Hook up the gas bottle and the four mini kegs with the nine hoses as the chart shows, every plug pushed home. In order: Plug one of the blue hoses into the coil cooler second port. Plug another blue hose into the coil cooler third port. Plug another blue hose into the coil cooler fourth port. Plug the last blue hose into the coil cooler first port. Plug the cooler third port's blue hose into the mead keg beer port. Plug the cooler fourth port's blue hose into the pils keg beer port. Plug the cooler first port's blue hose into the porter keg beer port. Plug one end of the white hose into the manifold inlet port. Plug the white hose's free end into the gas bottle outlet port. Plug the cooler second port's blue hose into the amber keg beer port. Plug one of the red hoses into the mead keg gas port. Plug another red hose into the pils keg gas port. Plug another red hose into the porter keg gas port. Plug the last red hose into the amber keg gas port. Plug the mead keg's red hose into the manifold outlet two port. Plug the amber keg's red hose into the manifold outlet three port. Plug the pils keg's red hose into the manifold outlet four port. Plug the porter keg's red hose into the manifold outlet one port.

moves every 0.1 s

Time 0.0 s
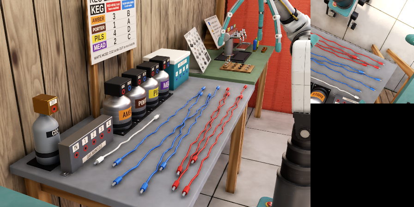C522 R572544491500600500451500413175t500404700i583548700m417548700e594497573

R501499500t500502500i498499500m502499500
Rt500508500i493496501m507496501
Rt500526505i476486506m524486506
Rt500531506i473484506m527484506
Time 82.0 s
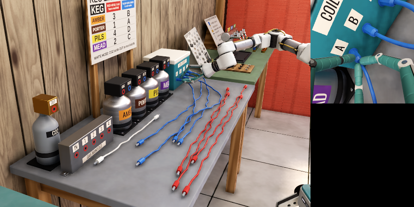C522 R540642700422550536546586478011t500478700i506498694m493496695e674582715

R502498498i517518507m484521506
R503498498i519518506m482521505
R505497498i505503501m494505501
R509491496i497496499m502496499
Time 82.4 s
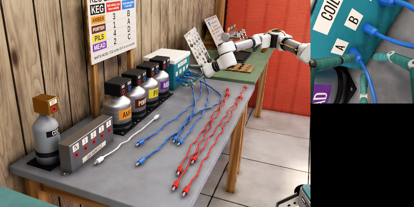C522 R541642700422550536545586479040t500478700i524516701m477517701e674582715

R514485493i495495499m505494499
R521476489500500499500
R529467486m502498500
R536460482499500498500i499499500
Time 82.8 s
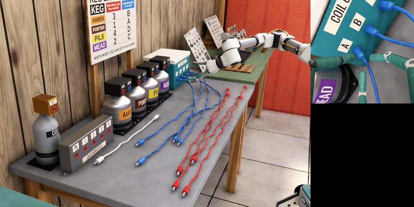C522 R546636697422551536546586478031t500478700i519511700m481511700e679583717

R541456480499500497500
R543453479499500497500
R544452479499500497500
R544453479499500497500
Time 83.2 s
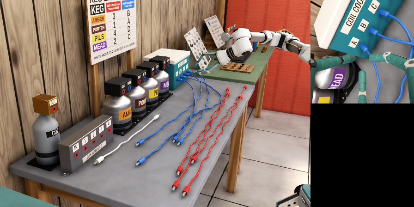C522 R560621691423553536548585477030t500478700i518511700m482511700e687585718

R543455480499500497500
R540459481499500497500
R535464483499500497500
R527471487
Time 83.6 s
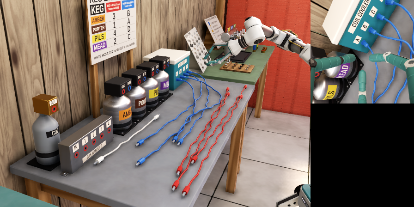C522 R573608685425556535551583476030t500478700i518511700m482511700e691585719

R521478490
R513487494
R507493496
hold
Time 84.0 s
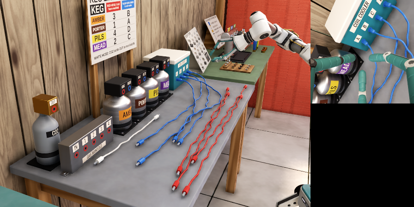C522 R578603682426557535552582476030t500478700i518511700m482511700e692585719

hold
hold
R501498499 B502503499
B506509498
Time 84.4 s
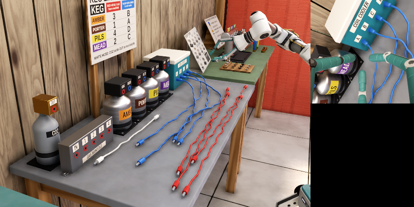C522 R578603682426557535552582476030t500478700i518511700m482511700e692584718

B511516496
B516523494
B520529493
B523534492
